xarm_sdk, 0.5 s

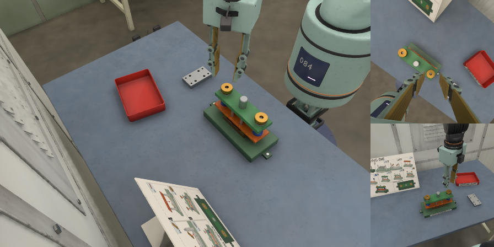R 506 -57 219, 1 -1 -100, 48 -88 1, 52. Base. Camera 929 376 790, -31 -50 -81, -81 59 -6
arm.set_servo_cartesian([505.7, -57.3, 219.0, 179.4, -0.4, 28.9])
arm.set_gripper_position(253)
base.move(0.0, 0.0, 0.0)

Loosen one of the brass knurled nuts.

arm.set_servo_cartesian([499.4, -55.2, 207.3, 179.9, -0.2, 23.4])
base.move(0.0, -0.2, 0.0)
